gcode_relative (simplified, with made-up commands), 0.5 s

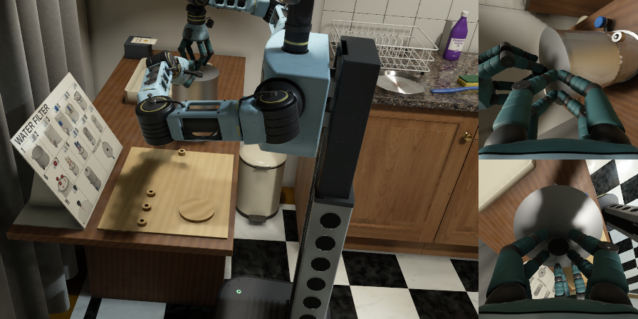R 376 -344 1072, -1 0 -100, -92 40 0, 28, tips 19 -22 131, 19 22 131, -19 22 131, -19 -23 131. L 388 -273 1053, -14 -87 -47, 8 46 -88, 0, tips 19 5 130, 19 -6 131, -19 -6 132, -19 5 131. Base. Camera 55 1160 1681, 8 -84 -54, -99 -14 7

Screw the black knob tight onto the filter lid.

T1 G91 G1 X-0.3 Y0.2 Z0.4 A0.1 B0.1 C61.8 S28.2
